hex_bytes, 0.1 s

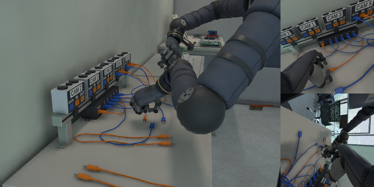R 88 245 1064, -63 74 -24, 35 0 -94, 12, tips 17 28 106, 18 66 108, 6 43 74, -10 40 66, -21 39 60. L 20 366 905, -2 94 34, 100 5 -8, 9, tips 17 -30 107, 18 -64 108, 6 -43 74, -10 -40 66, -22 -39 60. Base. Camera 397, 0 31 95, 100 -1 0

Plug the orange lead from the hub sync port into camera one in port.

7FB805808800800800DFA8008008008008008008008008008008008008008008007FB80B805800800800E7C800800800800800800800800800800800800800800800800800800
